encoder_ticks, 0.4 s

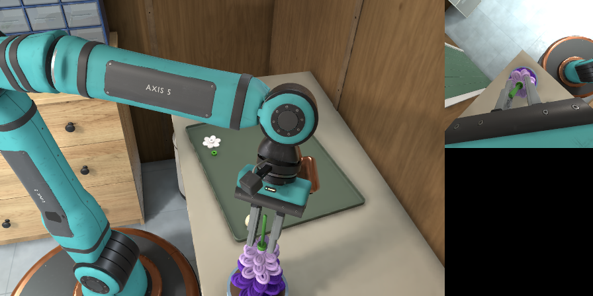R joints 37 -17 112 -25 88 -80, 335 -323 216, -29 -30 -91, -71 71 -1, 25. Camera 129 -660 785, 28 68 -67, 93 -38 -1
2469,1859,3319,1766,3052,1133,25

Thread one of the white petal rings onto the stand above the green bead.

2359,1849,3302,1776,3122,1221,32
